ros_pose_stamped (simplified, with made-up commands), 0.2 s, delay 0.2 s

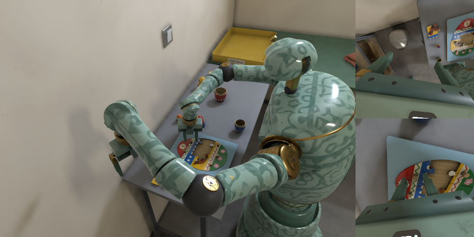R 502 27 46, 1 0 -100, -92 -40 -1, 42. L 520 398 309, 0 -1 -100, -48 -88 1, 110. Base. Camera 150 748 939, 36 -63 -68, -90 -43 -8
right_pose: {position: {x: 0.5021, y: 0.0274, z: 0.0460}, orientation: {x: -0.836, y: 0.549, z: -0.005, w: 0.002}}
right_gripper: {position: 0.0418}
left_pose: {position: {x: 0.5204, y: 0.3978, z: 0.3091}, orientation: {x: 0.969, y: -0.245, z: 0.004, w: 0.004}}
left_gripper: {position: 0.1100}
base: {forward: 0.0000, left: 0.0000, turn_left: 0.000}

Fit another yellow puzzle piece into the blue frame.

right_pose: {position: {x: 0.4955, y: -0.0290, z: 0.1132}, orientation: {x: -0.836, y: 0.549, z: -0.005, w: 0.003}}
left_pose: {position: {x: 0.5203, y: 0.3977, z: 0.3092}, orientation: {x: 0.969, y: -0.245, z: 0.004, w: 0.004}}
base: {forward: 0.0000, left: -0.0001, turn_left: 0.000}
